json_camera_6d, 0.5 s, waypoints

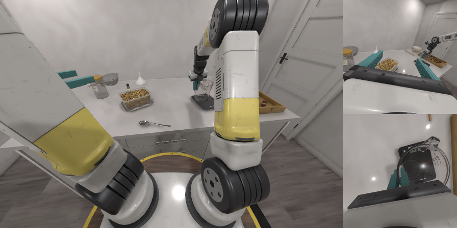R 178 -188 836, 6 55 83, 96 -26 11, 8. L -371 -156 471, 47 -47 74, 88 32 -35, 110. Camera 515, 0 -79 -62
{"right": {"position": [0.178, -0.188, 0.836], "rotation": [-0.279, -0.794, 0.541, 0.959, -0.263, 0.109], "gripper": 0.008}, "left": {"position": [-0.371, -0.156, 0.471], "rotation": [0.069, -0.822, -0.565, 0.879, 0.318, -0.355], "gripper": 0.110}}

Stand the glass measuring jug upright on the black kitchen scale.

{"right": {"position": [0.234, -0.191, 0.854], "rotation": [-0.191, -0.812, 0.552, 0.977, -0.213, 0.025], "gripper": 0.000}, "left": {"position": [-0.371, -0.156, 0.471], "rotation": [0.069, -0.821, -0.566, 0.879, 0.318, -0.354], "gripper": 0.110}}
